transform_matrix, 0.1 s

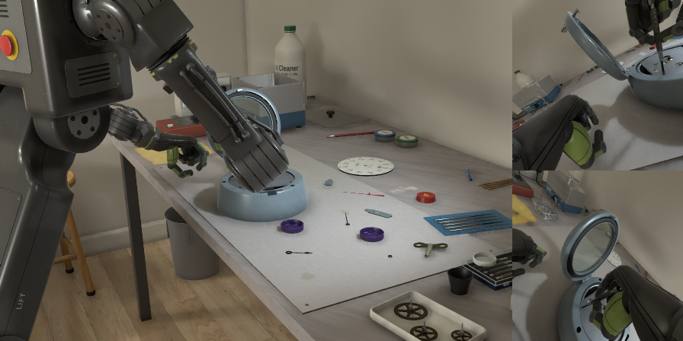R 414 -82 117, 8 2 -100, 99 -9 8, 0, tips 18 35 106, 19 53 108, 6 45 62, -10 43 56, -22 42 51. L 449 78 26, 22 -29 -93, -91 29 -31, 3, tips 17 -34 107, 18 -60 107, 6 -43 74, -10 -40 66, -21 -39 59. Base. Camera -620 -997 554, 73 60 -33, 62 -78 -4
right matrix: 0.086 0.993 0.083 0.414 0.996 -0.088 0.018 -0.082 0.026 0.081 -0.996 0.117; gripper: 0.000; thumb: 0.018 0.035 0.106; index: 0.019 0.053 0.108; middle: 0.006 0.045 0.062; ring: -0.010 0.043 0.056; little: -0.022 0.042 0.051
left matrix: -0.359 -0.906 0.223 0.449 -0.911 0.290 -0.292 0.078 0.200 -0.308 -0.930 0.026; gripper: 0.003; thumb: 0.017 -0.034 0.107; index: 0.018 -0.060 0.107; middle: 0.006 -0.043 0.074; ring: -0.010 -0.040 0.066; little: -0.021 -0.039 0.059
base: 0.000 0.000 0.000

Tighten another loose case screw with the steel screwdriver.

right matrix: 0.324 0.942 0.088 0.412 0.946 -0.324 -0.015 -0.081 0.015 0.088 -0.996 0.116; thumb: 0.019 0.047 0.100; index: 0.021 0.041 0.100; little: -0.021 0.042 0.050
left matrix: -0.359 -0.906 0.223 0.450 -0.911 0.290 -0.292 0.079 0.200 -0.308 -0.930 0.026; middle: 0.006 -0.043 0.073
